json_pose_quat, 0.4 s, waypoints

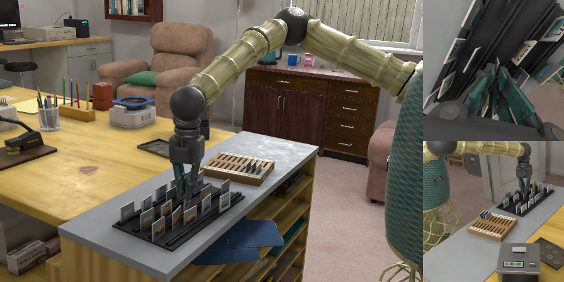R 653 247 64, 0 0 -100, -97 -23 0, 10. Camera 123 1116 550, 44 -84 -32, -88 -48 3
{"arm": {"position": [0.653, 0.247, 0.064], "rotation": [0.001, -0.783, 0.622, 0.002], "gripper": 0.010}}

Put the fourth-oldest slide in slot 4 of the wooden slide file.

{"arm": {"position": [0.653, 0.247, 0.057]}}
